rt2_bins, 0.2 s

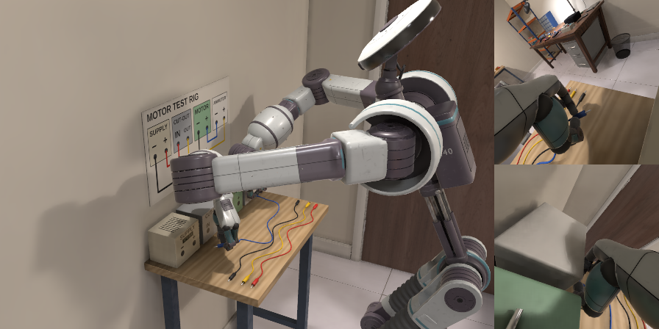R 633 -209 35, 0 0 -100, -17 -99 0, 0, tips 24 46 133, 27 70 136, 9 56 79. L 545 196 59, 0 0 -100, 82 -58 0, 0, tips 24 -44 132, 27 -70 134, 9 -55 79. Base. Camera -127 1365 931, 42 -82 -40, -89 -45 0

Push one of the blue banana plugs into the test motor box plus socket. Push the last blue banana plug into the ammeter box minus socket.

0 135 128 128 128 128 126 255 128 128 128 128 128 128 128 128 128 128 128 128 128 128 128 255 128 128 128 128 128 128 128 128 128 128 128 128
